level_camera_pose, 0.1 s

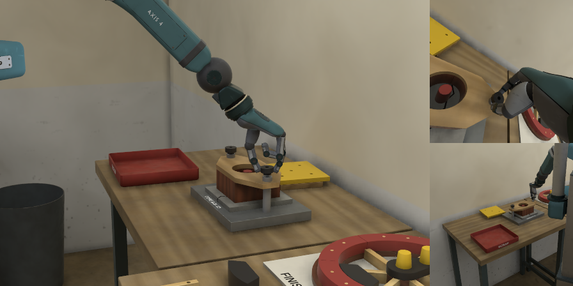R 113 379 1285, 0 100 0, 100 0 -1, 12, tips 15 29 124, 15 69 125, 6 44 66. Base. Camera 1361, 0 24 97, 100 0 0
R528595571500600500600500499012t500500500i500500500m500500500 B500500500

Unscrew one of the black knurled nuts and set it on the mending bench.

R528594571500600500600500499000t500505499i501490498m500500499
